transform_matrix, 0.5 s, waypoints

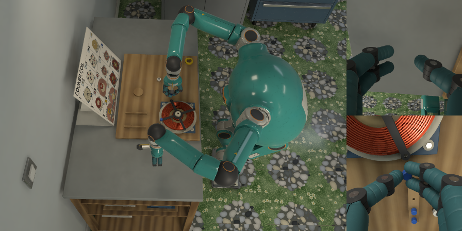R 435 -17 87, -1 1 -100, 100 7 -1, 1, tips 0 -10 145, 12 8 146, -12 9 147. L 471 369 145, -1 0 -100, 12 -99 0, 26, tips 0 22 145, 12 -21 146, -12 -21 146. Base. Camera 410 985 1552, 0 -51 -86, -100 -8 4
right matrix: -0.074 0.997 -0.013 0.435 0.997 0.074 0.009 -0.017 0.010 -0.012 -1.000 0.087; gripper: 0.001; thumb: 0.000 -0.010 0.145; index: 0.012 0.008 0.146; middle: -0.012 0.009 0.147
left matrix: 0.993 0.121 -0.007 0.471 0.121 -0.993 -0.003 0.369 -0.007 0.002 -1.000 0.145; gripper: 0.026; thumb: 0.000 0.022 0.145; index: 0.012 -0.021 0.146; middle: -0.012 -0.021 0.146
base: 0.000 0.000 0.000

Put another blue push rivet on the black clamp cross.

right matrix: -0.074 0.997 -0.011 0.431 0.997 0.074 0.013 -0.002 0.013 -0.010 -1.000 0.076; thumb: 0.000 -0.006 0.144; index: 0.012 0.005 0.144; middle: -0.012 0.006 0.146
left matrix: 0.993 0.122 -0.007 0.471 0.122 -0.993 -0.003 0.369 -0.007 0.002 -1.000 0.145; gripper: 0.025
